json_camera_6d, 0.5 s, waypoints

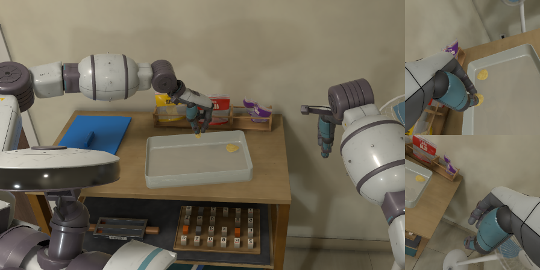R 347 31 1179, 3 82 58, 18 -57 80, 31, tips 22 32 153, 30 84 155, 6 83 154. L -9 -22 1472, 2 82 57, -91 25 -34, 0, tips 21 -49 153, 25 -67 155, 9 -55 82. Camera 947, -4 -82 -58
{"right": {"position": [0.347, 0.031, 1.179], "rotation": [-0.983, -0.077, 0.169, 0.182, -0.572, 0.800], "gripper": 0.031, "thumb": [0.022, 0.032, 0.153], "index": [0.030, 0.084, 0.155], "middle": [0.006, 0.083, 0.154]}, "left": {"position": [-0.009, -0.022, 1.472], "rotation": [0.421, 0.511, -0.749, -0.907, 0.251, -0.338], "gripper": 0.000, "thumb": [0.021, -0.049, 0.153], "index": [0.025, -0.067, 0.155], "middle": [0.009, -0.055, 0.082]}}

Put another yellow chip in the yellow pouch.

{"right": {"position": [0.347, 0.031, 1.179], "rotation": [-0.983, -0.077, 0.169, 0.182, -0.572, 0.800], "gripper": 0.031, "thumb": [0.022, 0.033, 0.153], "index": [0.030, 0.084, 0.155], "middle": [0.006, 0.083, 0.154]}, "left": {"position": [-0.028, -0.056, 1.494], "rotation": [0.584, 0.470, -0.662, -0.810, 0.391, -0.437], "gripper": 0.000, "thumb": [0.021, -0.053, 0.152], "index": [0.025, -0.064, 0.153], "middle": [0.009, -0.055, 0.082]}}
